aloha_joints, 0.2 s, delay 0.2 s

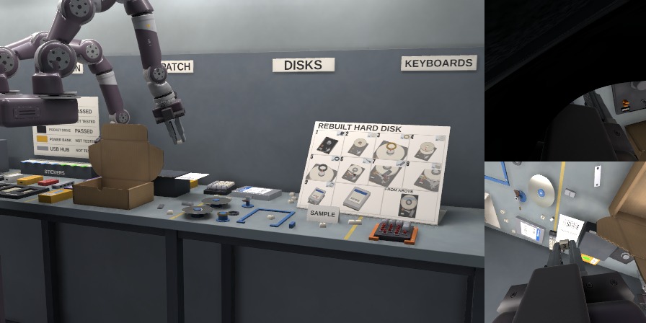R joints 19 24 26 118 -1 -8 118, 416 -311 1060, 32 -11 -94, -64 71 -30, 17. L joints -9 66 17 79 0 19 -10, 476 124 886, -2 0 -100, -33 -94 0, 76. Torso joints 885. Base. Camera -677 -1599 1245, 73 67 -15, 68 -74 0
[-0.154, 1.154, 0.301, 1.373, -0.002, 0.331, -0.178, 0.81, 0.332, 0.416, 0.459, 2.060, -0.019, -0.144, 2.065, 0.18, 0.885, 0.000, 0.000, 0.000]

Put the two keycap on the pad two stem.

[-0.156, 1.168, 0.300, 1.361, -0.003, 0.328, -0.172, 0.81, 0.332, 0.416, 0.459, 2.060, -0.019, -0.144, 2.065, 0.13, 0.885, 0.000, 0.000, 0.000]
